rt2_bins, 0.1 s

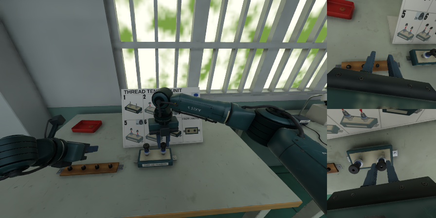R 483 -6 94, 0 0 -100, 16 -99 0, 24. L 440 272 119, 72 -13 -68, -17 -99 0, 32. Base. Camera 121 -1 448, 89 -1 -46, -1 -100 0

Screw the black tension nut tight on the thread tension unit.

0 128 128 128 128 128 89 235 128 128 128 128 128 128 181 128 128 128
